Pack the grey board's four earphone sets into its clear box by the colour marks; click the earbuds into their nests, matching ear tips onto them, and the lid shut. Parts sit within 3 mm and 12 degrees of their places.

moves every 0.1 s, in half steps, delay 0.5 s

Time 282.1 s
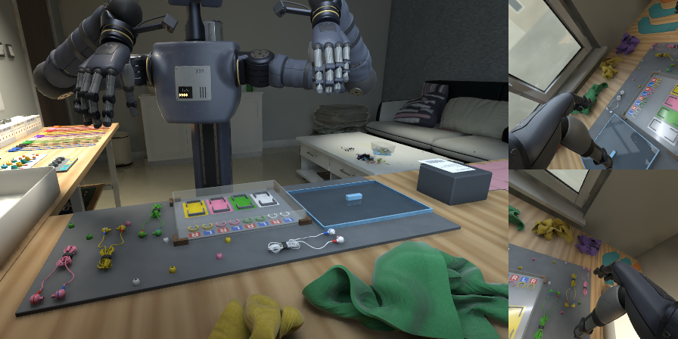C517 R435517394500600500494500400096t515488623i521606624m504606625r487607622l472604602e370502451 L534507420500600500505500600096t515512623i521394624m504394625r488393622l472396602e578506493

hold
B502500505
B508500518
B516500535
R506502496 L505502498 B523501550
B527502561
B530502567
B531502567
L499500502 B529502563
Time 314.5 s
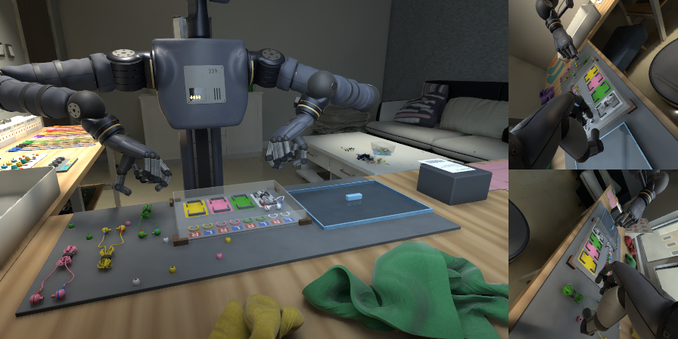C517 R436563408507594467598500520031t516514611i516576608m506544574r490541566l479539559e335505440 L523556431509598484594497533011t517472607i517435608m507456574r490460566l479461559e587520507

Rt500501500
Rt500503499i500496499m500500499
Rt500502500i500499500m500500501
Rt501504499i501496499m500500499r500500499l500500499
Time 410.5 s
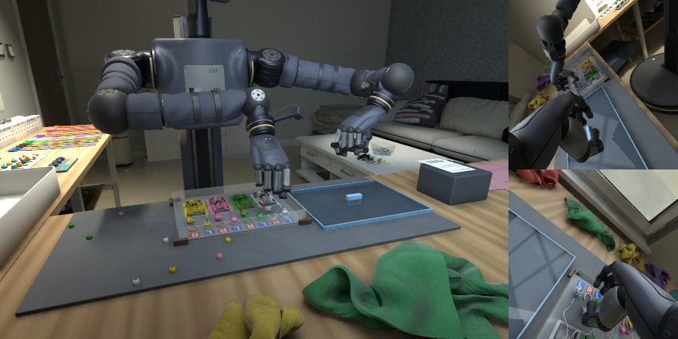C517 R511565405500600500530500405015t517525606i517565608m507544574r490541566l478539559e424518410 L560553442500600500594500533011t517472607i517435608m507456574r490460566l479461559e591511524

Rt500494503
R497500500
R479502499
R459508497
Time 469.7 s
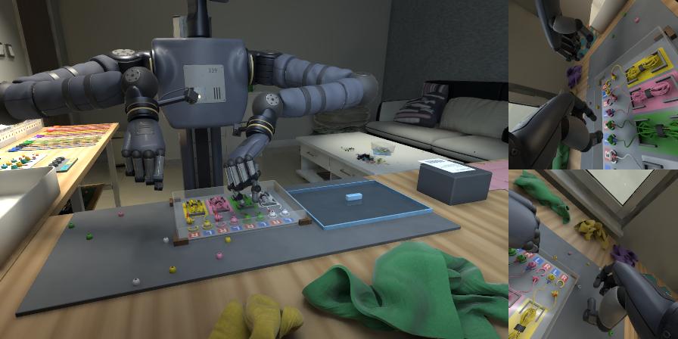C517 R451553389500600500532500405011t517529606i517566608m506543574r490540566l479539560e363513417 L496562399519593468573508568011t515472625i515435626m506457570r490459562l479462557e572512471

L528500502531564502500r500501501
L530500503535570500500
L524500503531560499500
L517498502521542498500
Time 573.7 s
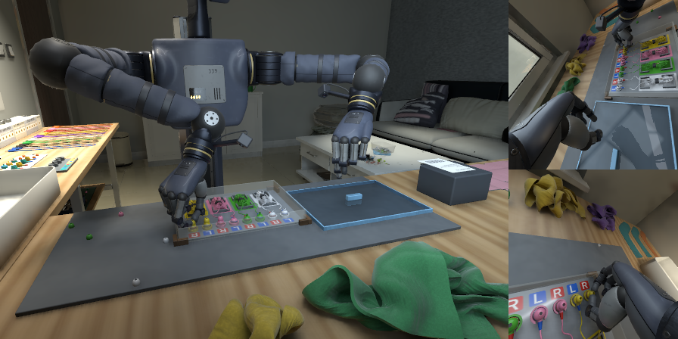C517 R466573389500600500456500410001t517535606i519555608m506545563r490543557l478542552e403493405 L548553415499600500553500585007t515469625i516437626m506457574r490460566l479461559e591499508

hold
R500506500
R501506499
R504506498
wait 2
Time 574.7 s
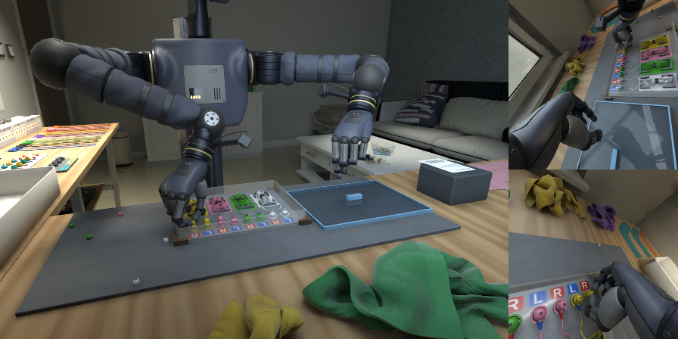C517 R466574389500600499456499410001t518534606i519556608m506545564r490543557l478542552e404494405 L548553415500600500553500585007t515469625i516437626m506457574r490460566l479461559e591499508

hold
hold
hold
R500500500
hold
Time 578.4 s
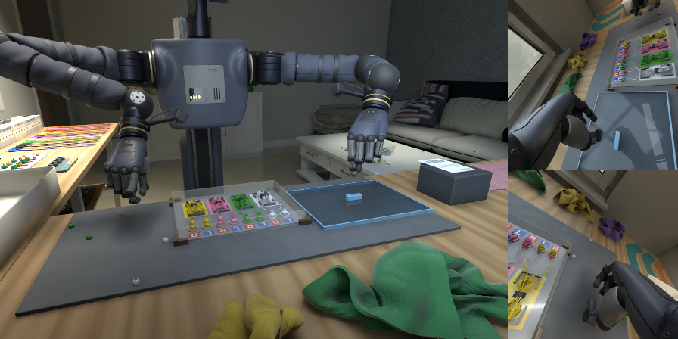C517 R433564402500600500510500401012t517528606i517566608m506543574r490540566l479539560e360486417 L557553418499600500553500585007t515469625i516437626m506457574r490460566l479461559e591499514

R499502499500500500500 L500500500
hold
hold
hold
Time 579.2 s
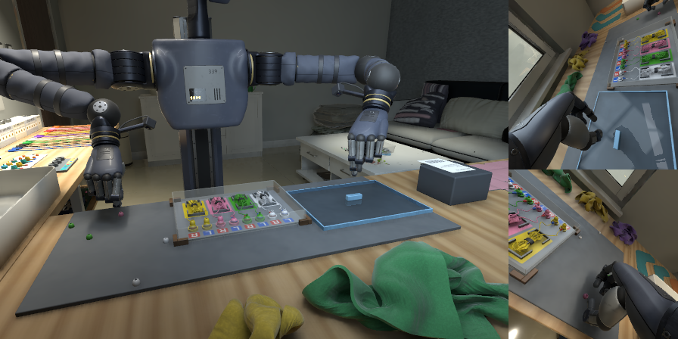C517 R420570408500600500532500405012t517528606i517566608m506543574r490540566l479539560e336493438 L558553418500600500553500585007t515469625i516437626m506457574r490460566l479461559e591499514

R498540496e504526493
R499530499e504520496 Le499502501
R500516500 Le500492497
hold
hold
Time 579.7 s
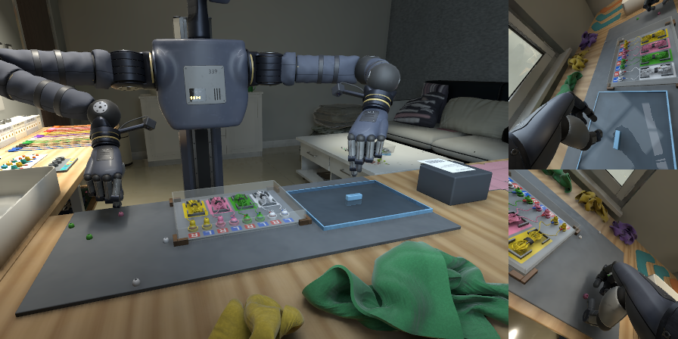C517 R420571408500600500532500405012t517528606i517566608m506543574r490540566l479539560e337494437 L558553418499600500553500585007t515469625i516437626m506457574r490460566l479461559e591499514

hold
Rt500503500i500495500
hold
Rt500503500
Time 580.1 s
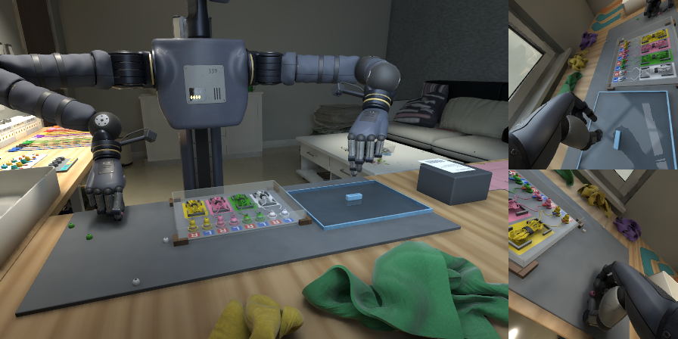C517 R420578407500600500532500405012t517528606i518566608m506543574r490540566l479539560e337498436 L558553418499600500553500585007t515469625i516437626m506457574r490460566l479461559e591499514

Rt500503500i500495500
hold
Rt500503500i500495500
Rt500503500i500495500
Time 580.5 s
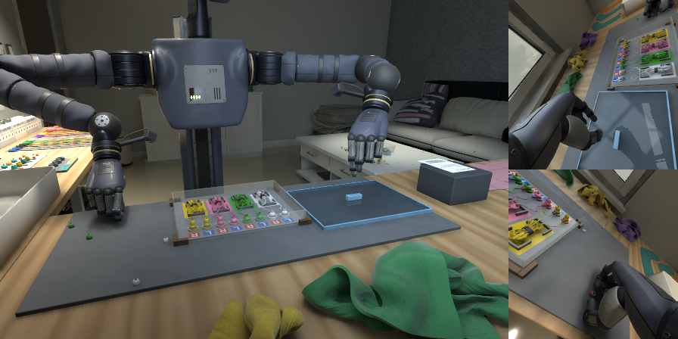C517 R420578407500600500532500405010t517529607i518564608m506543574r490540566l479539560e337498436 L558553418499600500553500585007t515469625i516437626m506457574r490460566l479461559e591499514

Rt500503500
Rt500503500i500495500
Rt500500499i500498499
Rt501503497i501495497m500500498r500500498l500500498
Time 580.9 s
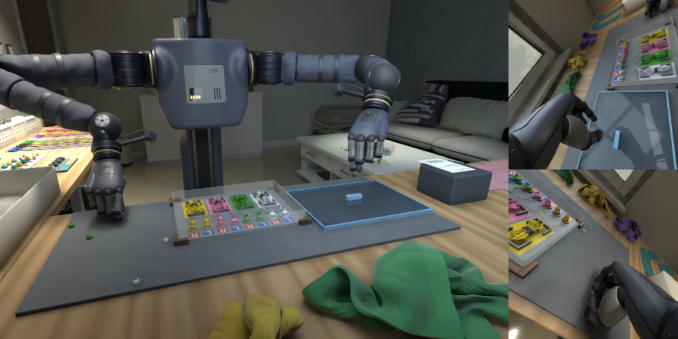C517 R420578407500600500532500405004t517533607i518559608m506543574r490540566l479539560e337498436 L558553418499600500553500585007t515469625i516437626m506457574r490460566l479461559e591499514

Rt502507495i502492495m500500497r500500497l501500497
Rt501508495m500500497
Rt501509496i502491496m500500497r500500497l501501497
Rm500500497r500500497
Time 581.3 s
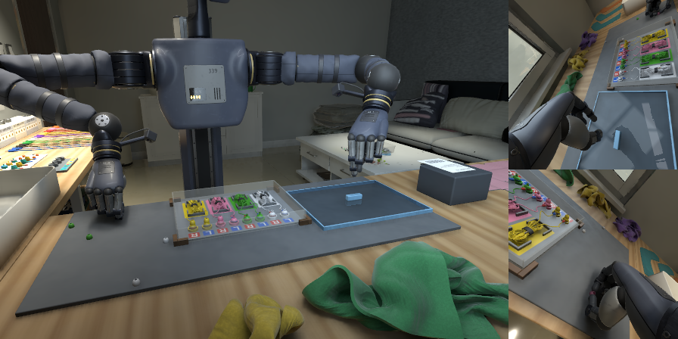C517 R420578407500600500532500405000t517535607i518556608m506543574r490540566l479539560e337498436 L558553418499600500553500585007t515469625i516437626m506457574r490460566l479461559e591499514

Rt501509496m500500497l500500498
Ri500491495m500500497r500500497l500500498
R500496500t500507497i499493496m500500497l500500498
R500484500t501506497i500494496m500500497r500501497l500501498
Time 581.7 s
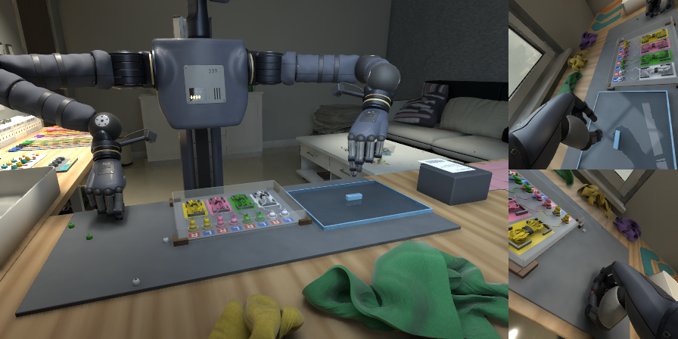C517 R420578407500600500532500405000t518535606i520555607m507543571r490540563l479539557e337498436 L558553418499600500553500585007t515469625i516437626m506457574r490460566l479461559e591499514

R500464500t501505498i501495497m500500497l500501498e489500517
R503444500r500501498l500501498
R525444496500508506500t500504498m500501498r500501498
R565458486499522513500i500496498l500501499
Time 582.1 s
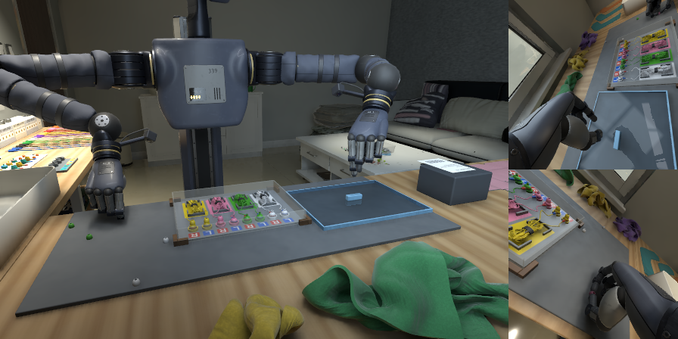C517 R420578407500600500532500405000t518536606i520555608m507544567r490540560l479540554e337498436 L558553418499600500553500585007t515469625i516437626m506457574r490460566l479461559e591499514

R596478482498530520500m500501499r499502499
R608492480498534523500
R611498480497536524500
R618498478498538526500m500500501
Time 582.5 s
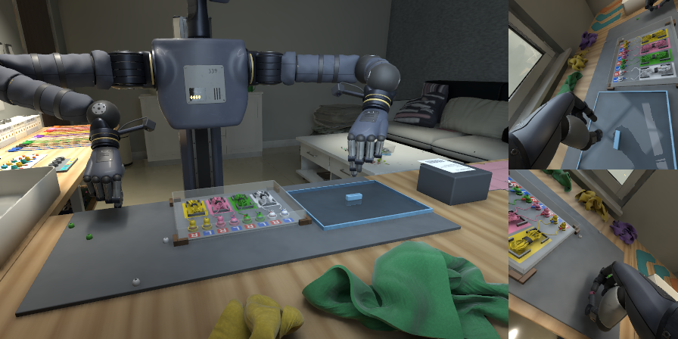C517 R420569407500600500531500405000t518535606i519555608m507544564r490541557l478541552e335497439 L557553418500600500553500585007t515469625i516437626m506457574r490460566l479461559e591499514

R626500478500540527500r500500501e708504458
R629502478501540525500l501500501e699502485
R626500478502538524500e680510508
R614500480505536521500e661518526
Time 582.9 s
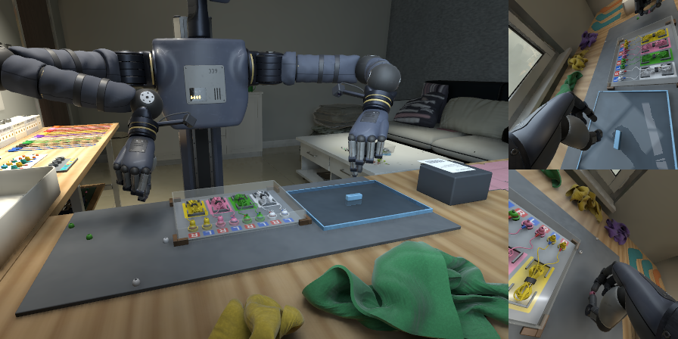C517 R440565403486599500509502400000t518535606i519555608m507545563r490543556l478542551e362494415 L558553418500600500553500585007t515469625i516437626m506457574r490460566l479461559e591499514

R600504480504532520500e642526538
R581510483502526515500e614540542
R552524488502518510500e569546534
R524530492
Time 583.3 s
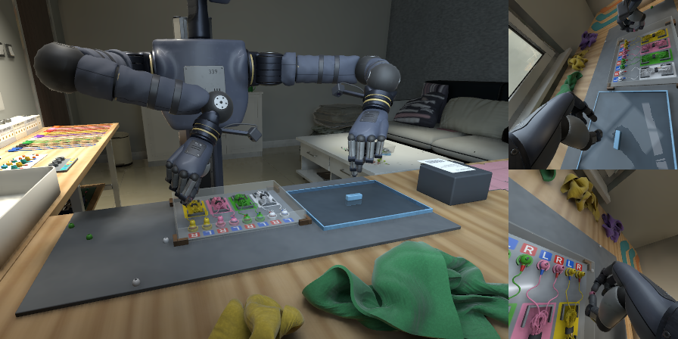C517 R466565399468594508479501402000t518535606i519555608m507545564r490543557l478542551e405495405 L558553418499600500553500585007t515469625i516437626m506457574r490460566l479461559e591499514

R505520494499502501500
hold
R497500500499500499500
hold
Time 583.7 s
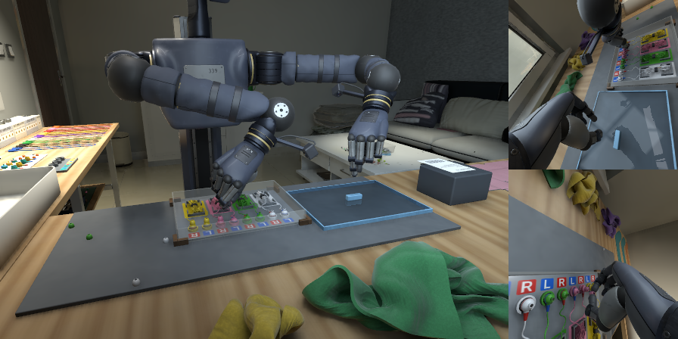C517 R485566396458589520458500409000t517535606i519555608m507545564r490543557l479542552e436501412 L558553418499600500553500585007t515469625i516437626m506457574r490460566l479461559e591499514

R499500499
hold
hold
hold
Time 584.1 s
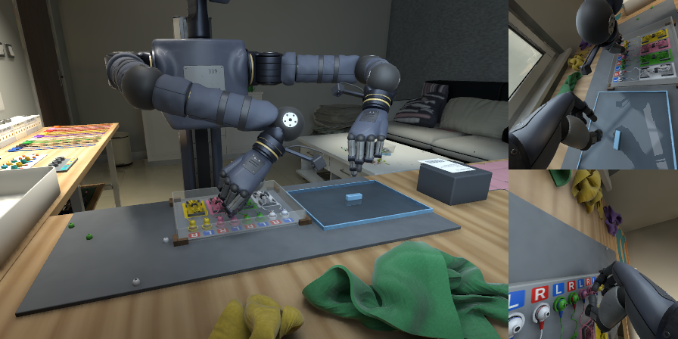C517 R487570395457588521456500410000t517535606i519555608m507545564r490543557l479542552e441506415 L557553418499600500553500585007t515469625i516437626m506457574r490460566l479461559e591499514

Rt501504498m500500501l500499500
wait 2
R500504500
R499508499e499516501
R499510499e496520502
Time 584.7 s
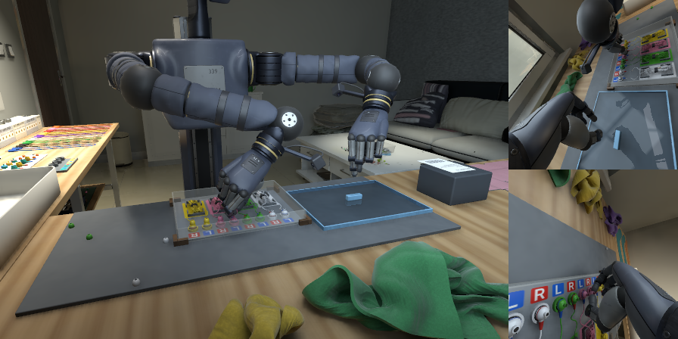C517 R487570395458588520456500410000t517535606i519555608m507545564r490543557l479542552e441506415 L558553418499600500553500585007t515469625i516437626m506457574r490460566l479461559e591499514

R497508500e497516500
R499506501
R500504500
R499502501
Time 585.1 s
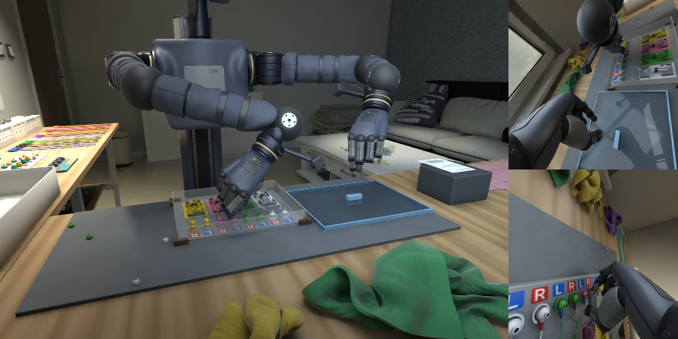C517 R487570395458588520456500410000t518534607i519555608m507545564r490543557l478541552e441506415 L558553418499600500553500585007t515469625i516437626m506457574r490460566l479461559e591499514

hold
R496502502
R494502503
R494500503495500490500
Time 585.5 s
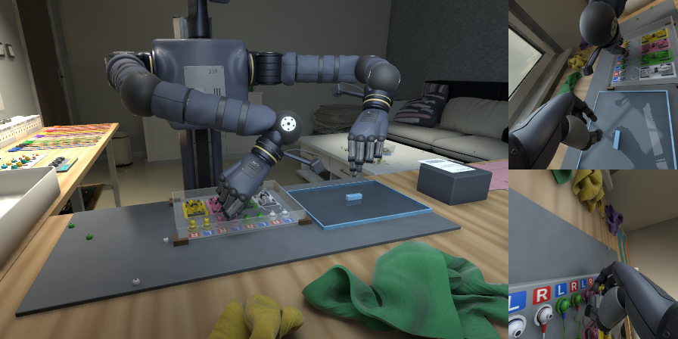C517 R486572395458588521456500410001t518534607i519555608m507545564r490543557l478541552e440509415 L558553418499600500553500585007t515469625i516437626m506457574r490460566l479461559e591499514

R494500503491500481500e462486482
R494500500488500475500e460474479
R494500500486500471500e460468479
R496500502486500471500e460472482
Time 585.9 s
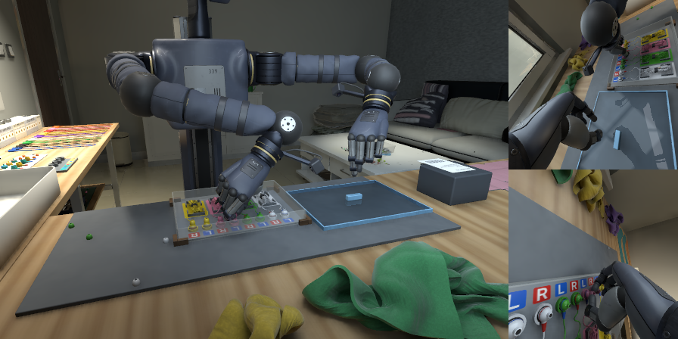C517 R486572395458588520456500410001t518534607i519555608m507545564r490543557l478541552e440509415 L558553418499600500553500585007t515469625i516437626m506457574r490460566l479461559e591499514

R496500502486500471500
R496500502488500472500
R497500500489500474500t499504498i501496497
R499502501491500481500
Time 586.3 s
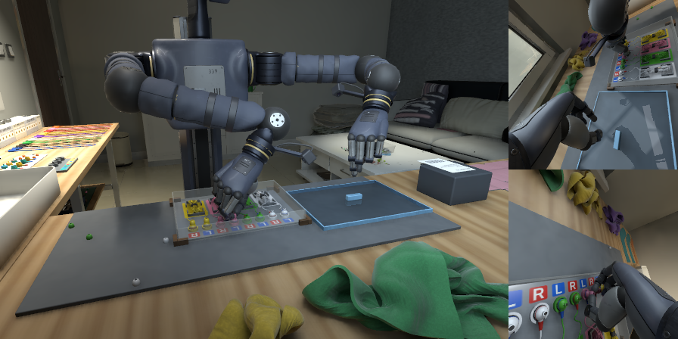C517 R486573396471595514456500410001t518534607i519555608m507545564r490543557l478541552e434507412 L558553418499600500553500585007t515469625i516437626m506457574r490460566l479461559e591499514

R500502500494500489500e487496496
R501504499497500494500
hold
R501504499
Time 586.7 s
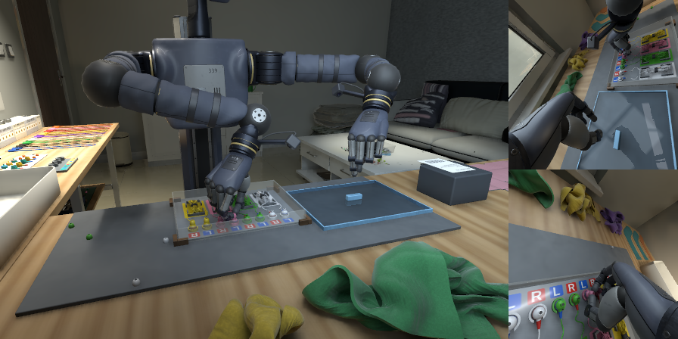C517 R486573395492600504456500410001t518534607i519555608m507545564r490543557l478541552e425503408 L558553418499600500553500585007t515469625i516437626m506457574r490460566l479461559e591499514

hold
R501504499
R503504497
hold
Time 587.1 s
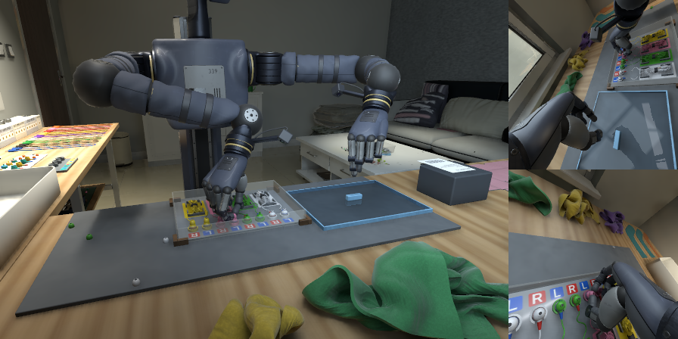C517 R486573395500600499456500410001t517534606i519555608m507545564r490543557l478541552e421503407 L558553418499600500553500585007t515469625i516437626m506457574r490460566l479461559e591499514

hold
R501502499
hold
hold
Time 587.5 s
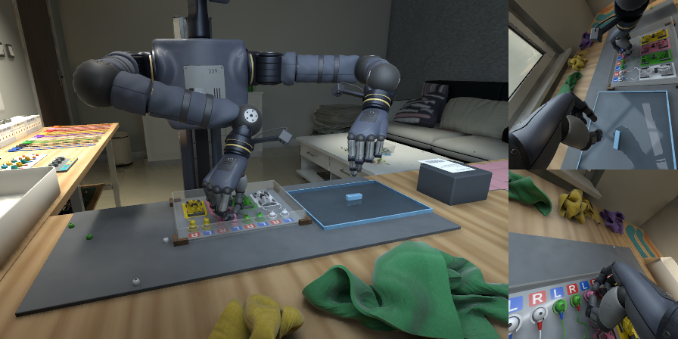C517 R486573395500600500456500410001t516534606i519555607m507545564r490543557l478541552e421503407 L557553418499600500553500585007t515469625i516437626m506457574r490460566l479461559e591499514

hold
R501504499
R500504500t502504499
hold
R499504501
hold
R500504500
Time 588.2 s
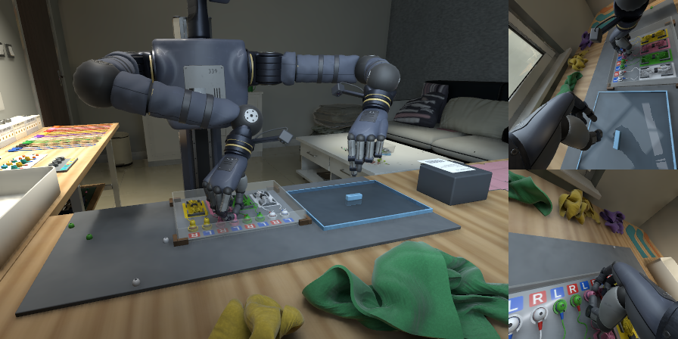C517 R487573395500600500456500410001t516534606i519555607m507545564r490543557l478541552e421503407 L557553418499600500553500585007t515469625i516437626m506457574r490460566l479461559e591499514

R501504499
hold
R504504498
hold
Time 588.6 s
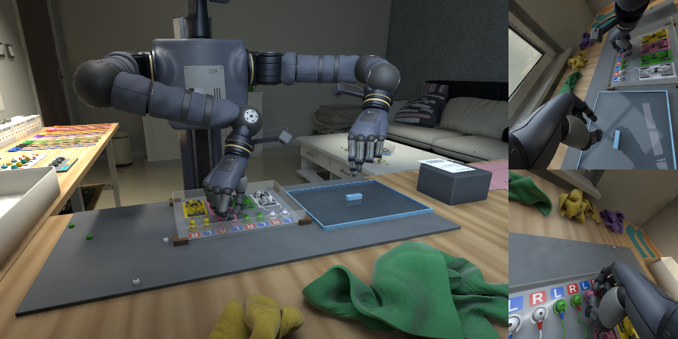C517 R486574395500600499456500410001t517534607i519555607m507545564r490543557l478541552e421503407 L558553418499600500553500585007t515469625i516437626m506457574r490460566l479461559e591499514

hold
hold
hold
hold
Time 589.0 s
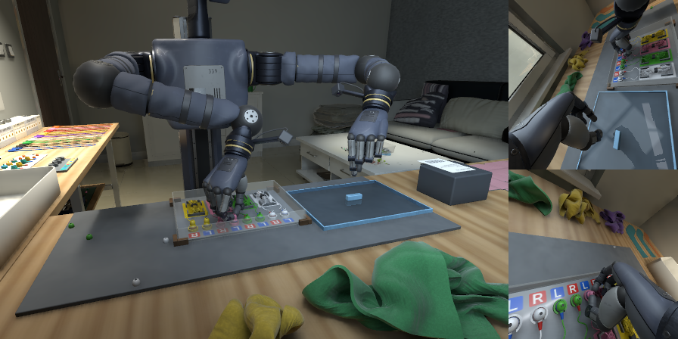C517 R487574395500600500456500410001t517534607i519555607m507545564r490543557l478541552e421504407 L557553418500600500553500585007t515469625i516437626m506457574r490460566l479461559e591499514

R500500500
hold
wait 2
R500500500
hold
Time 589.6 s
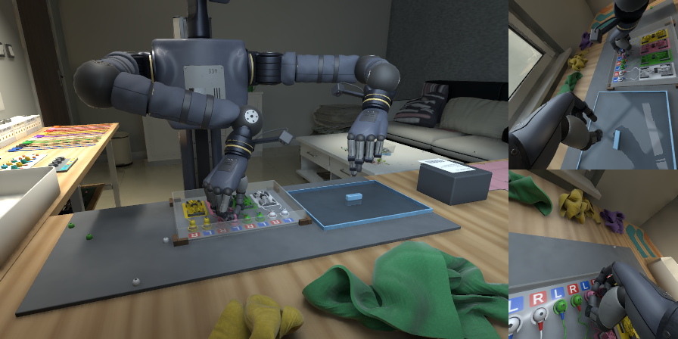C517 R487574395500600500456500410001t517534607i519555607m507545564r490543557l478541552e421504407 L557553418500600500553500585007t515469625i516437626m506457574r490460566l479461559e591499514

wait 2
Rt501503499i500497499
Rt500501500i500499500
Rt500499500i500501500
Rt500497500i500503500
Rt500496500i500504499
